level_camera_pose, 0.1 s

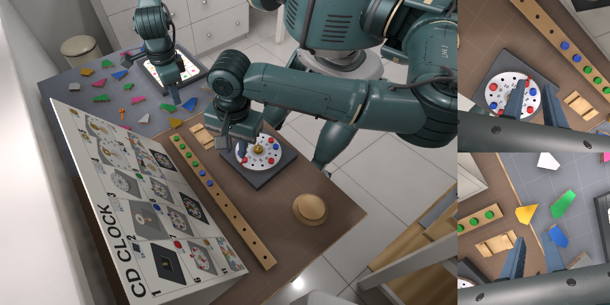R -182 477 546, 0 100 1, -42 -1 91, 25. L -13 471 347, 1 100 0, -90 1 43, 25. Base. Camera 1332, -5 81 58, 100 6 0
R454619386500600501458499591025 L497618337501600500410501543025 B500500500

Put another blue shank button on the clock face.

L485619331500600499424500564025
